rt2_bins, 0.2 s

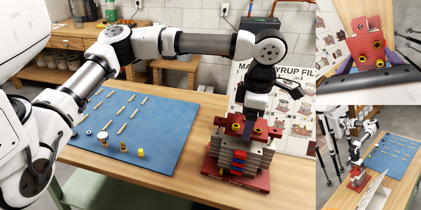R 631 -372 184, 1 0 -100, -100 -1 -1, 90. Base. Camera 130 -317 567, 76 32 -57, 37 -93 -3

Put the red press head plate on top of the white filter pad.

0 128 129 114 128 128 128 74 128 128 128
